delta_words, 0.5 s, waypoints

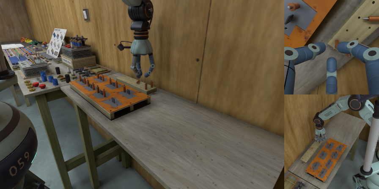R -5 223 700, 0 100 0, 65 0 76, 23, tips 0 -20 146, 17 10 146, -17 10 146. Base. Camera 289, -1 42 91, 100 2 0

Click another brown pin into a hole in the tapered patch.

R right 17 down 17 away 10 cw 3 open 1i501500500m500501500 B500500500
